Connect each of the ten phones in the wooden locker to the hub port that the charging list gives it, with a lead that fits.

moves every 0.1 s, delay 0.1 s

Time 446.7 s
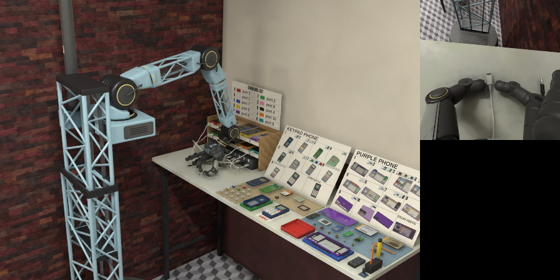C520 R490767841445580474443487581014t500480657i530625657m500518660r470625657e492608826

R499503501500499501500t500503501m500495500
Rt500503501m500495500
Rm500495500
Rt500503501m500495500
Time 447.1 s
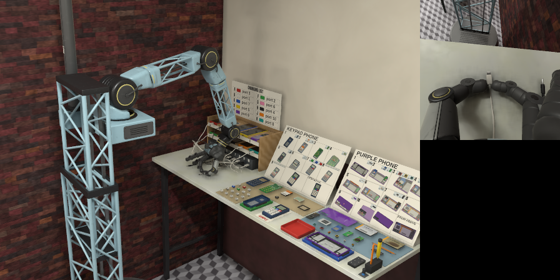C520 R491767841445579473442487581005t500484657i530625657m500512660r470625657e492608826

Rt500499501m500498499
Rt500502499i500496503m500494496r500496504
Rt500505498i500493506m500490494r500493506
Ri500492506m500489494r500493506
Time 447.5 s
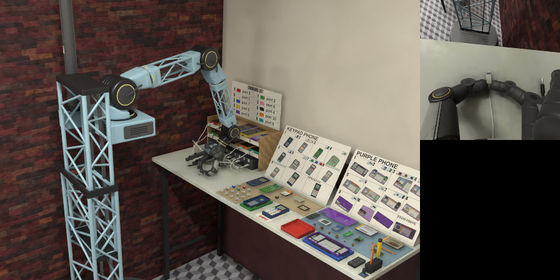C520 R491767841445579473442487581005t500483657i530621660m500512660r470624658e492608826

Ri500492506r500492506
Rt500506498i500492506r500492506
Ri500492505
Ri500492505r500492506
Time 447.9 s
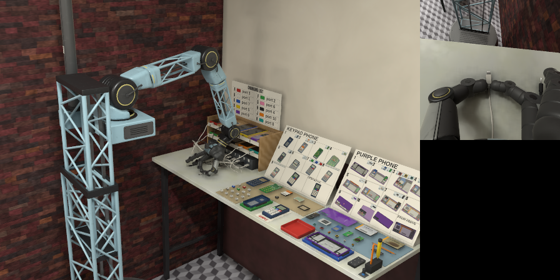C520 R491767841445579474442486581004t500483657i530611667m500511660r470621660e492608826

Ri500492505
R499502500t500509496i500492505m500485491
R499500500i500492505m500484491r500492506
R500497500500500500500t500510495i500492504
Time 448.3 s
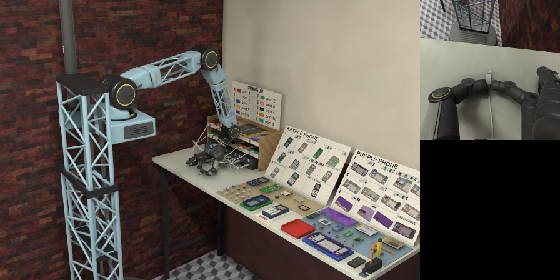C520 R491767842445579474442486581004t500483658i530601673m500511660r470619661e492608825

R500494499r500492506
R500486499498500496500t500511494i500496502m500484490r500492506
R499474500496500490500t500509495i500497501m500486492r500492505
R498462502495500484500m500487493r500492505e458446520
